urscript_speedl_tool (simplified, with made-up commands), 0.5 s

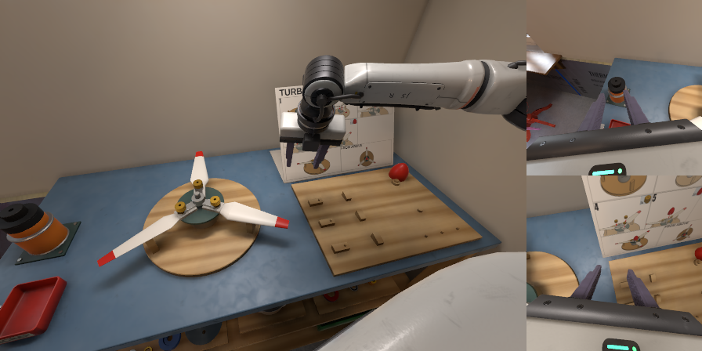R 107 354 448, 4 93 37, 99 0 -11, 61. L -490 268 190, -43 67 61, 82 0 57, 43. Base. Head -28 42. Camera 493, 0 67 74, 100 0 0

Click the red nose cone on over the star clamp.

right: speedl(in_tool([0.052, 0.222, 0.032, 0.07, 0.32, -0.11]), a=5)
right: rq_move(119)
left: speedl(in_tool([0.000, 0.000, 0.000, 0.00, 0.00, 0.00]), a=5)
left: rq_move(169)
set_base([0.000, 0.000, 0.000])
set_head([0.00, 0.00])
